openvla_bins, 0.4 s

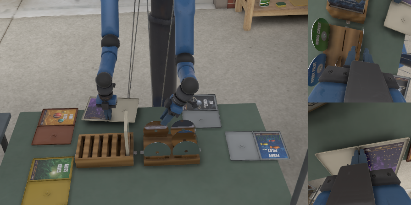R -229 68 1929, 2 78 63, -100 -4 8, 5. L 45 82 1766, -49 69 54, -4 -63 78, 27. Base. Camera 1303, -2 -78 -63

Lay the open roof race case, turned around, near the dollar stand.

135 145 144 127 111 115 60 124 134 132 128 128 128 0 128 128 128
